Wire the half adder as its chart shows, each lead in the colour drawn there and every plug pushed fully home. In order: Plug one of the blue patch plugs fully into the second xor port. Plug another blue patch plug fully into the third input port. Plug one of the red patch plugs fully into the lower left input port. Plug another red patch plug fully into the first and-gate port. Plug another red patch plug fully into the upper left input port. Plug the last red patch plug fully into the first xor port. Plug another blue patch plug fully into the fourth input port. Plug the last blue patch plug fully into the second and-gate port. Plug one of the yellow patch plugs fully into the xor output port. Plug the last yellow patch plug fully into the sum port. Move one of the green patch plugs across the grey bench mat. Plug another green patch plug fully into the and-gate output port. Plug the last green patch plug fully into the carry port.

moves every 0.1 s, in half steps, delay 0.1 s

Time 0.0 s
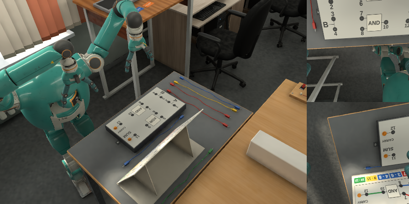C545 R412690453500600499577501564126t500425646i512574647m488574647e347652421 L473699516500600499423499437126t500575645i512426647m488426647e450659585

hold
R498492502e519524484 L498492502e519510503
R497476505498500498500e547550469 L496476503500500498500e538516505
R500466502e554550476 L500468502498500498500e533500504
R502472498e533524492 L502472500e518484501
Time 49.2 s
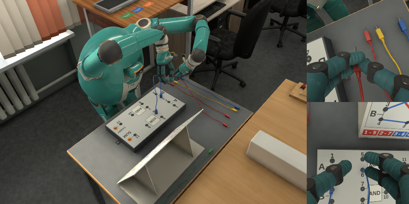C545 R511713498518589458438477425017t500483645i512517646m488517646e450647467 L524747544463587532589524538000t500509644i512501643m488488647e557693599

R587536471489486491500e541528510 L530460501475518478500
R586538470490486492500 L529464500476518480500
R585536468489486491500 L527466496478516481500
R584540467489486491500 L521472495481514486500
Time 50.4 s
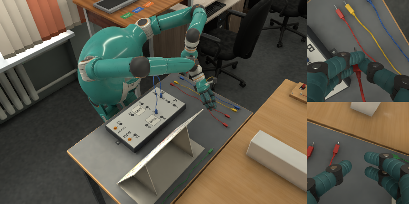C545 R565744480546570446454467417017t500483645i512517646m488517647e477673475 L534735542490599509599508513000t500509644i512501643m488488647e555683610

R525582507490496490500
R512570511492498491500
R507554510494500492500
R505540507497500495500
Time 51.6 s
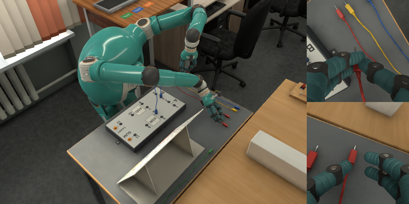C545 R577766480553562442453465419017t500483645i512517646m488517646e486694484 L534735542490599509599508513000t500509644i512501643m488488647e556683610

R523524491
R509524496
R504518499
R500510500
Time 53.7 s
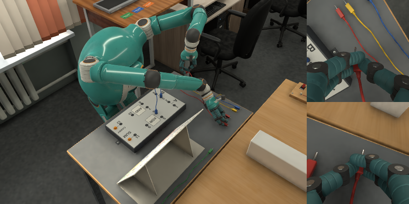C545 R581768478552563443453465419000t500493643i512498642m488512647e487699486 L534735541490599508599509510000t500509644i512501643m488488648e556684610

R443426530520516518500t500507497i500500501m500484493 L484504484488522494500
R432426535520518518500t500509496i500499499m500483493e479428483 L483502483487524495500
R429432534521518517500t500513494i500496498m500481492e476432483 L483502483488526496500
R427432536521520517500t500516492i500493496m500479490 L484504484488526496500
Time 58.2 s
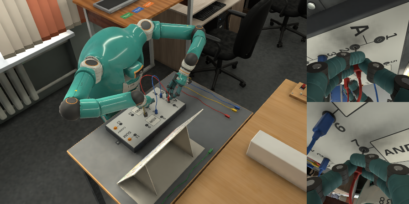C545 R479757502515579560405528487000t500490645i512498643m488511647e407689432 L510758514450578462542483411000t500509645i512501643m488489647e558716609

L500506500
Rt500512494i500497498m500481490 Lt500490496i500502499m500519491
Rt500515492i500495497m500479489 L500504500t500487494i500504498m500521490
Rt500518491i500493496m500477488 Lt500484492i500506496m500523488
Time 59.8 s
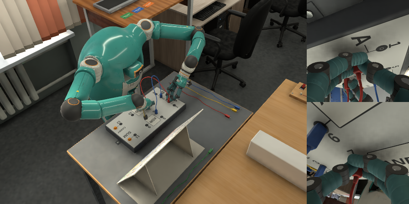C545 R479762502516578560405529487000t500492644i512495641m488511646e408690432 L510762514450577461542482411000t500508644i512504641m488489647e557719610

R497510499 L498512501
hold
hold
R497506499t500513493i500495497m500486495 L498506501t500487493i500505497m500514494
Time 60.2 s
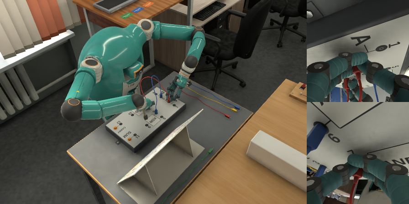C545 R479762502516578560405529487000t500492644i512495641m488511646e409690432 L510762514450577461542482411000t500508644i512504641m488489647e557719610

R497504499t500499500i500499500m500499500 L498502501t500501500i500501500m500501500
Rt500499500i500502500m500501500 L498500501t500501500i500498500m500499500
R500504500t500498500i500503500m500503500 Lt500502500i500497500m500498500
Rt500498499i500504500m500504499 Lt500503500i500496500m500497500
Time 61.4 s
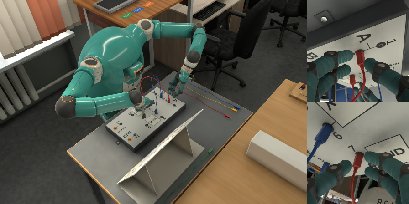C545 R477754497517582554404526490017t500483645i512518647m488516646e403686433 L515755519452582468535484407016t500517646i512485646m488483646e558713611

R497418492475518513500i500498499 L518462505515528480500
R499420496476520514500e519454514 L525472505514528478500
R499422498476520514500e525452515 L531482506513528476500
R500428500477520513500e530456516 L536488507511528478500
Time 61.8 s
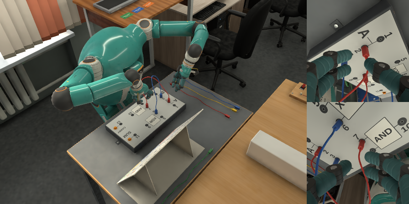C545 R477735495515592535401517500017t500483645i512517647m488516646e403676436 L519746521461591487513491401016t500517646i512484647m488483646e558704601

R502434503480522514500 L539492507509526477500
R503442505480524514500 L541496506507526475500
R504450509480524514500 L542502508507528475500
R506458513483526514500 L545504508507528475500
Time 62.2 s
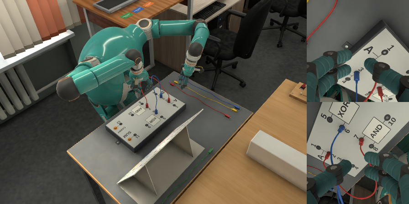C545 R476720495510598517401508515017t500483645i512517646m488516646e410667439 L528745522476597500491497400016t500517646i512484647m488483646e557699596

R507464514486526515500 L546504507505526475500
R509470516487528514500 L544506504502526474500
R510476518489528512500 L543508502502528474500
R509482520491528511500e537468528 L541506496502528474500
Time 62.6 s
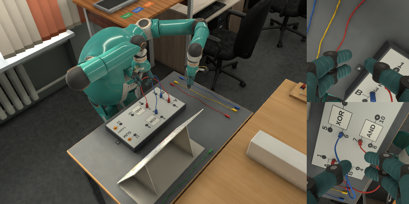C545 R478712498502600504406500534017t500483645i512517646m488516646e421658445 L539746524496600506470505405016t500517646i512484647m488483646e557696594

R509486520491530511500e534470528 L539506493499526474500
R509488520492532513500e538474530 L539506490497526475500
R511492524494530512500e537478528 L540508487497528475500
R511496524495530511500e534482528 L537506484495528475500
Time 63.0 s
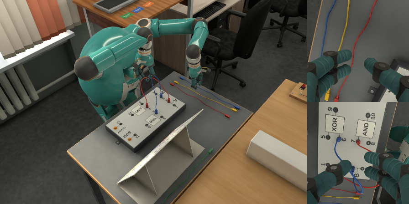C545 R479708502493600498417495555017t500483645i512517646m488516646e429652451 L548747523516599505452512413016t500517646i512484647m488483646e556694593

R511498524495532511500 L535506481495528475500
R513500525497532509500 L534506479493526476500
R513502525497530509500 L533506475491526477500
R513506525498532511500 L534508472491528477500e501498509
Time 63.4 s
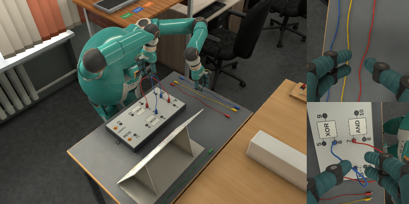C545 R482708508484599498433491574017t500483645i512517646m488516646e436648457 L557748518535594495438519424016t500517646i512484647m488483646e556694594

R513506525500532510500 L533508470489528476500
R513506525498532508500 L533506470487528477500
R513504525500532510500 L533510467488526479500
R513504525501532509500 L533512467485526479500
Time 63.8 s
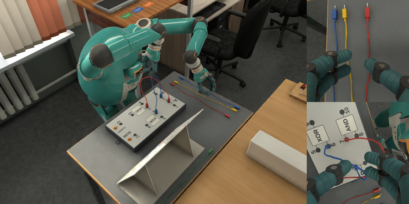C545 R484709513476597501454488588017t500483645i512517646m488516646e443647462 L564750511548585479427526437016t500517646i512484647m488483646e557695596

R513506525501532509500 L532514466484528480500
R513506525502532511500 L533518467484528480500
R513506525504530509500 L532524468484526480500
R512506521503526508500 L527536472483520483500
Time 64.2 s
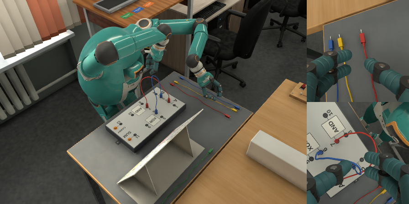C545 R487710519470595509478484596017t500483645i512517646m488516646e447647465 L572752503554574459419531450016t500517646i512484647m488483646e558700600

R510504518502524506500 L519548478485512486500
R507502514502518506500 L510548483492506491500
R504502509502512503500 L505538489494502495500
L501520497
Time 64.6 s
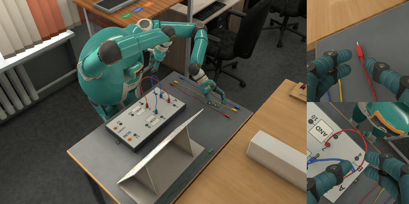C545 R489711524467593516497482598017t500483645i512517646m488516646e450647467 L576761498556563447418535455016t500517646i512484647m488483646e558708601

R500500500500502500500 L500508500
L500500500
hold
hold
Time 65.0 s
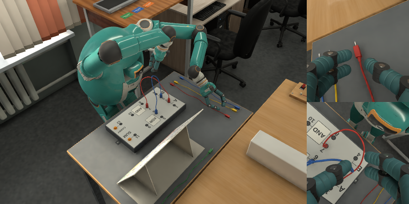C545 R489711524467593518500481598017t500483645i512517646m488516646e450647467 L576764497557562446418536455016t500517646i512484647m488483646e558711601

hold
L510506490
L521512481
L526518475500498500500
L530520472500496500500
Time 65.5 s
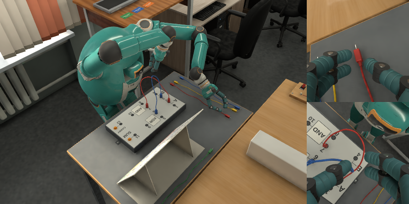C545 R489711524467593518499481598017t500483645i512517646m488516646e450647467 L579766494557562446418535455016t500517646i512484647m488483646e558711599

L521524478
L513528486
L505526494
L503518498e498504494
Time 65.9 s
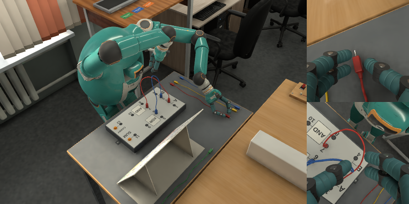C545 R489711524467593518499481598017t500483645i512517646m488516646e450647467 L583772490558562447419535453016t500517646i512484647m488483646e556715594

hold
L500504500500498500500
Lt500501500
hold
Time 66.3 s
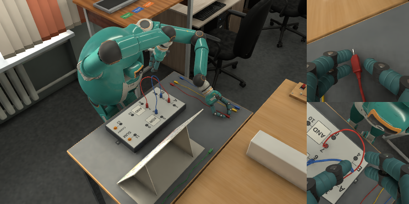C545 R489711524467593518499481598017t500483645i512517646m488516646e450647467 L583773490558562447419535453015t500516645i512484647m488483646e556716593

Lt500496500i500504500m500504500
L501504502i500505500m500505500
Li500505500m500505500
L502504503t500496500i500505500m500505500
L502506503t500496500i500505500m500505500
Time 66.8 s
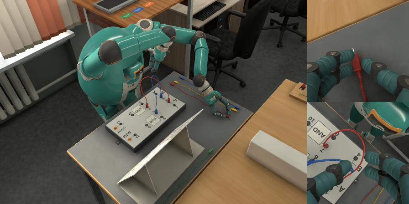C545 R489711524467593518499481598017t500483645i512517646m488516646e450647467 L583773490558562447419535453008t500513645i512488647m488487647e556716593

L501506502t500501500i500505500m500500499
L501506502i500505500m500500499
Lt500490496i500507497m500510496
Lt500479490i500514492m500519492
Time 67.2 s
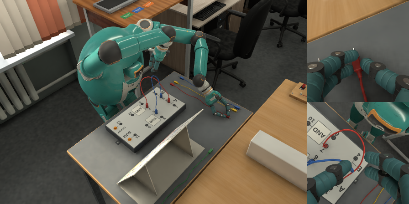C545 R489711524467593518499481598017t500483645i512517646m488516646e450647467 L583773490558562447419535453004t500512645i512493647m488487647e556716593

Lt500471483i500519488m500525488
L501502502t500475485i500515491m500526488
L501498502m500527487
L502490503
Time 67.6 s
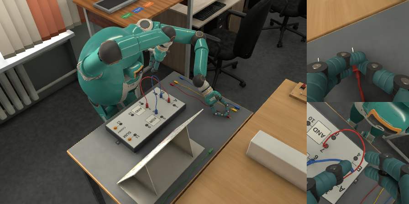C545 R489711524467593518499481598017t500483645i512517646m488516646e450647467 L583774490558562447419535453000t500507643i512502642m488487647e556716593

L499468503t500480488i500509495m500527487
L497444507501500502500t500485493i500505498m500522490
L497434527508494509500t500491496i500501500m500518493
R504504502501502502500 L502434549514488517500t500492497i500501500m500516493
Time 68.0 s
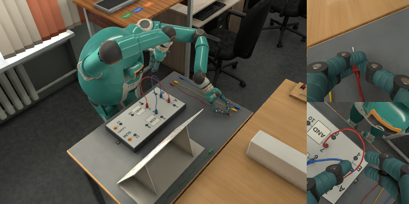C545 R489711524467593518499481598017t500483645i512517646m488516646e450647467 L583767491558562448419535453000t500507643i512502642m488487647e557712595

R519516514502506506500 L505442560516486520500t500490495i500502499m500517493
R539530524505514511500e545518523 L507454563519484524500t500486493i500504497m500519491
R555544535509520516500 L508462565520484525500t500483491i500507496m500522490
R564552541511524519500 L507462563519484524500t500481489i500509495m500524488
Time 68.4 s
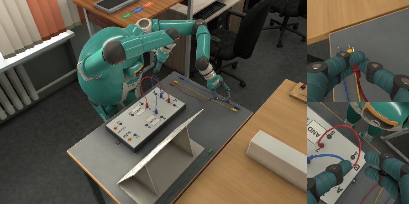C545 R493714527464591521506479598017t500483645i512517646m488516646e455649470 L584755504553576462420530448000t500508644i512501643m488487647e558700601

R567556544511524519500 L507462563517484525500t500479487i500510494m500526486
R567556544512524518500 L507462563517484525500t500477486i500512493m500528485
R566560542514524517500 L503462561515484526500
R561564538516522516500 L499462559515484526500m500529485
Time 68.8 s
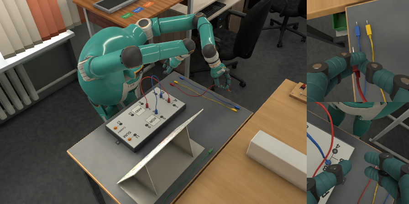C545 R508726537456582536527473593017t500483645i512517646m488516646e471662477 L586746518541588478422522442000t500507644i512502642m488487647e557693606

R554570536515520514500 L496460558514484527500t500480488i500509495m500527486
R549578532515516514500 L494458555514484527500t500479488m500528486
R538586527514512513500 L490460548511486524500t500478487i500511494m500529485
R529590521511506509500 L487466538509488520500
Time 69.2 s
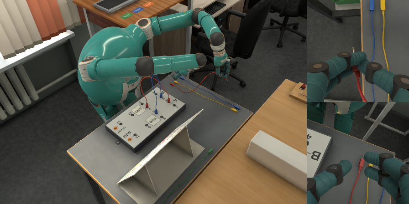C545 R520741545453571552543468584017t500483645i512517646m488516646e483681483 L585738532524597492426514434000t500507644i512503642m488487647e557688610

R520582515510502508500 L489474527507490514500t500480489i500509495m500528486
R514570513507502507500 L492482520505494511500t500485493i500505498m500523489
R508554509505502504500 L495490511t500491497i500501500m500519492
R506536505504500502500 Lt500492497i500499500m500517492
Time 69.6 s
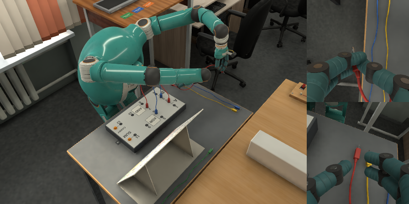C545 R525759549449563558548465580017t500483645i512517646m488516646e488699489 L582732538513599499429508430000t500507644i512503642m488488647e556685611

R504520502 Lt500491496
Lm500517493
hold
hold
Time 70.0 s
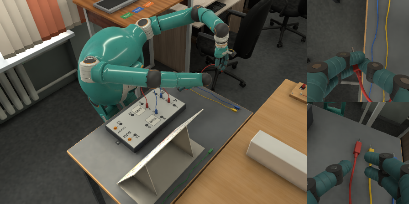C545 R526764550448562560549464579017t500483645i512517646m488516646e489704491 L582731539512599499429508430000t500509645i512501643m488488647e556685611

hold
hold
L501502502
hold
hold
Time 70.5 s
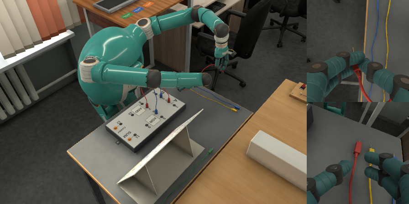C545 R526764550449562560549464580017t500483645i512517646m488516646e489704491 L582731539512599499429508430000t500509645i512501643m488488647e556685611

hold
R488504511500498500500
R477508523
R468510532500496500500
R466514535500494500500
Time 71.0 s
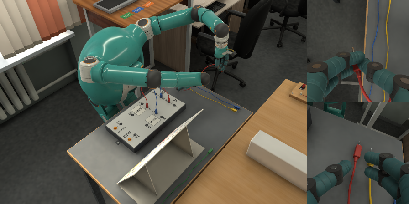C545 R523765553448562559548464580017t500483645i512517646m488516646e489703490 L582732539512599499429508430000t500509645i512501643m488488647e556685611

R472520529
R480524521500498500500
R490524510
R497522502
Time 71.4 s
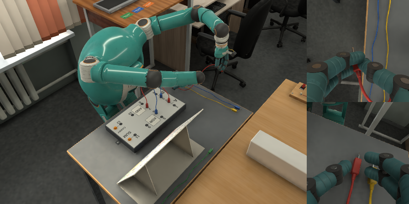C545 R517769559446562557546464581017t500483645i512517646m488516646e489704491 L582731539512599499429508430000t500509645i512501643m488488647e556685611

R500512500
Rt500499500
hold
hold
R503504501t500503500i500496500m500496500
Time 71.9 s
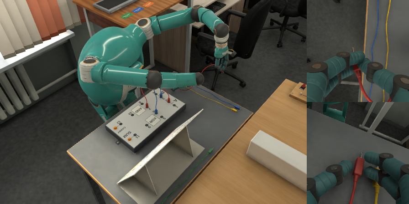C545 R517772559446562557546464582016t500483645i512517646m488516646e489705491 L582731539512599499429508430000t500509645i512501643m488488647e556685611

R503506501
Ri500496500
R503508501t500503500i500496500m500496500
Rt500503501i500496500m500496500
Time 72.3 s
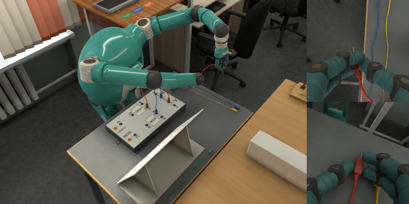C545 R517772559446562557545464582010t500486645i512513646m488513646e489706491 L582731539512599499429508430000t500509645i512501643m488488647e556685611

R504508502t500503501i500496500m500496500
Rt500498501i500495500m500501500
Ri500495500
Ri500495500
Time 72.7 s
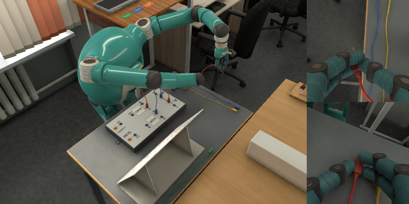C545 R517772559445561557545465582006t500487645i512508646m488512647e489706491 L582731539512599499429508430000t500509645i512501643m488488647e556685611

R502506503t500506498i500497498m500494498
R502502503t500517492i500490494m500485494
R504494502499500498500t500527486i500483490m500478490
R502466499495498493500t500526485i500484491m500477489
